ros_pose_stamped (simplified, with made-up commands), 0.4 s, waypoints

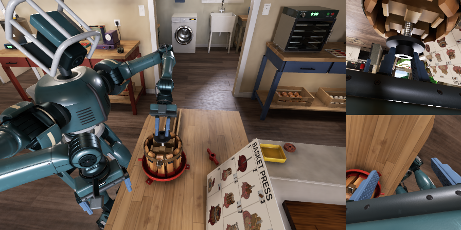R 385 -272 1003, 1 1 -100, -57 -82 -1, 106. L 414 30 1005, 20 -72 -67, 97 26 1, 31. Base. Camera 665 -440 1504, -31 73 -61, 93 38 -2
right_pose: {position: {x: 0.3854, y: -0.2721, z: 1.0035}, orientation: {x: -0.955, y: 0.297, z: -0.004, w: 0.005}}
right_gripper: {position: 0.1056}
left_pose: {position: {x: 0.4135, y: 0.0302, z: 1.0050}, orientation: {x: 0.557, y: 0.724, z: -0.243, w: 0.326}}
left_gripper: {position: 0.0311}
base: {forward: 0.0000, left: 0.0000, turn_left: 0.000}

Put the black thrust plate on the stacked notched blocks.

right_pose: {position: {x: 0.3852, y: -0.2730, z: 1.0027}, orientation: {x: -0.954, y: 0.300, z: -0.002, w: 0.005}}
left_pose: {position: {x: 0.4135, y: 0.0302, z: 0.9950}, orientation: {x: 0.553, y: 0.727, z: -0.245, w: 0.325}}
left_gripper: {position: 0.0204}
base: {forward: -0.0006, left: -0.0001, turn_left: 0.000}
